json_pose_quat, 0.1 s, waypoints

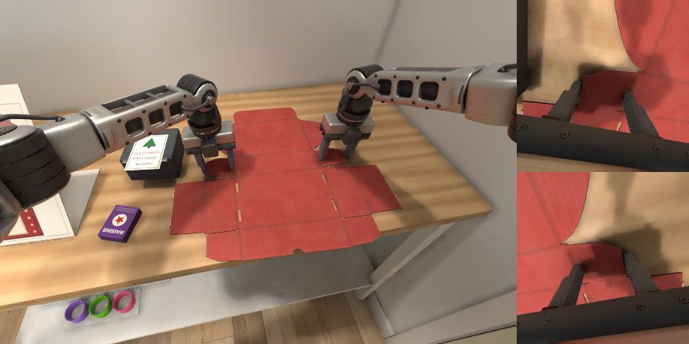R 567 -239 16, 0 7 -100, 5 -100 -7, 59. L 550 67 15, 0 -7 -100, 6 -100 7, 61. Base. Head -4 49. Camera 118 -6 483, 65 -5 -76, -7 -100 0
{"right": {"position": [0.567, -0.239, 0.016], "rotation": [0.034, -0.999, -0.025, 0.000], "gripper": 0.059}, "left": {"position": [0.550, 0.067, 0.015], "rotation": [0.034, 0.999, 0.029, 0.000], "gripper": 0.061}, "base": [0.000, 0.000, 0.000], "head": [-0.071, 0.856]}

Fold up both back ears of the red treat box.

{"right": {"position": [0.567, -0.222, 0.050], "rotation": [0.084, -0.996, -0.028, 0.002]}, "left": {"position": [0.551, 0.050, 0.049], "rotation": [0.085, 0.996, 0.026, 0.003]}, "base": [0.000, 0.000, -0.001], "head": [-0.070, 0.854]}
